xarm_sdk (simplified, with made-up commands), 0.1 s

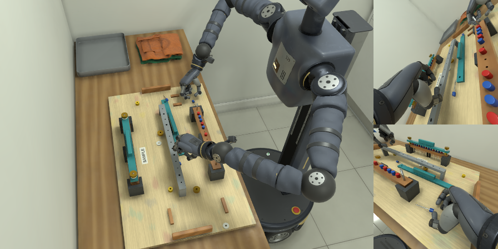R 412 -200 35, -10 48 -87, 98 22 1, 10, tips 17 29 107, 18 65 108, 7 44 74, -10 41 65, -21 39 60. L 543 143 103, 38 -22 -90, -44 81 -39, 9, tips 17 -30 107, 18 -64 108, 6 -43 74, -10 -40 66, -21 -40 59. Base. Camera 721 911 1143, -16 -65 -75, -97 23 1
right.set_servo_cartesian([412.2, -199.6, 34.9, 179.4, -29.6, 102.9])
right.set_gripper_position(89)
right.move_thumb(17.4, 29.1, 106.7)
right.move_index(17.5, 64.7, 107.7)
right.move_middle(6.6, 43.7, 73.8)
right.move_ring(-9.8, 40.8, 65.5)
right.move_little(-21.5, 38.9, 59.9)
left.set_servo_cartesian([543.0, 142.8, 102.7, -156.8, 12.3, -146.1])
left.set_gripper_position(80)
left.move_thumb(17.4, -29.8, 106.8)
left.move_index(17.6, -64.2, 107.9)
left.move_middle(6.1, -43.4, 73.9)
left.move_ring(-9.7, -40.4, 66.0)
left.move_little(-21.5, -39.6, 59.4)
base.move(0.0, 0.0, 0.0)

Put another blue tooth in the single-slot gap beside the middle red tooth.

right.set_servo_cartesian([413.5, -199.7, 34.8, 180.3, -29.9, 99.4])
right.set_gripper_position(87)
right.move_thumb(17.4, 29.2, 106.7)
right.move_index(17.5, 64.6, 107.6)
right.move_middle(6.6, 43.8, 74.0)
right.move_ring(-9.8, 40.6, 64.8)
right.move_little(-21.4, 38.4, 59.2)
left.set_servo_cartesian([543.4, 143.0, 102.3, -156.8, 12.2, -146.1])
left.set_gripper_position(78)
left.move_thumb(17.4, -29.9, 106.8)
left.move_index(17.6, -63.9, 107.8)
left.move_middle(5.8, -43.5, 74.0)
left.move_ring(-9.7, -40.3, 65.9)
left.move_little(-21.3, -39.6, 59.5)
